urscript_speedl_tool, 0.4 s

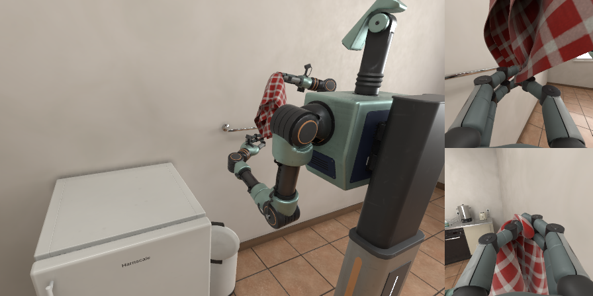R 269 71 1152, -98 -17 -8, -8 0 100, 0, tips 0 1 144, 12 12 149, -12 12 149. L 207 373 1147, 57 -24 79, 82 6 -57, 0, tips 0 3 146, 12 -8 148, -12 -4 147. Camera 1419, 1 35 94, 100 -4 0

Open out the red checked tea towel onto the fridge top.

speedl(in_tool([-0.022, 0.005, -0.013, 0.00, -0.03, 0.01]), a=5) # right
rq_move(255) # right
set_thumb([0.000, 0.000, 0.000]) # right
set_index([0.000, 0.000, 0.000]) # right
set_middle([0.000, 0.000, 0.000]) # right
speedl(in_tool([0.056, -0.021, -0.046, 0.07, -0.01, -0.01]), a=5) # left
rq_move(255) # left
set_thumb([0.000, 0.000, 0.000]) # left
set_index([0.000, 0.000, 0.000]) # left
set_middle([0.000, 0.000, 0.000]) # left
